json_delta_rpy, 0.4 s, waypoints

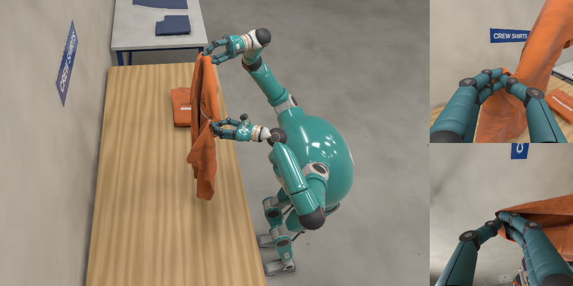R 509 -9 1601, 95 31 -8, -8 -4 -100, 0, tips 0 -4 146, 12 4 147, -12 5 147. L 492 159 1404, 86 -50 -13, -50 -86 0, 0, tips 0 5 145, 12 -6 147, -12 -3 146. Base. Camera 664 1175 2375, -12 -69 -72, -99 14 3

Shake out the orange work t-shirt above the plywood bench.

{"right": {"position": {"x": -0.3, "y": 0.0, "z": 0.1}, "rotation": {"roll": 0.1, "pitch": 0.0, "yaw": 0.0}, "thumb": {"thumb_x": 0.0, "thumb_y": 29.2, "thumb_z": -19.7}, "index": {"index_x": 0.0, "index_y": -24.1, "index_z": -14.0}, "middle": {"middle_x": 0.0, "middle_y": -25.2, "middle_z": -14.3}}, "left": {"position": {"x": 0.4, "y": 1.4, "z": 0.0}, "thumb": {"thumb_x": 0.0, "thumb_y": -28.8, "thumb_z": -18.9}, "index": {"index_x": 0.0, "index_y": 23.8, "index_z": -14.2}, "middle": {"middle_x": 0.0, "middle_y": 22.0, "middle_z": -12.9}}, "base": {"forward": 0.0, "left": 0.1, "turn_left": 0.0}}
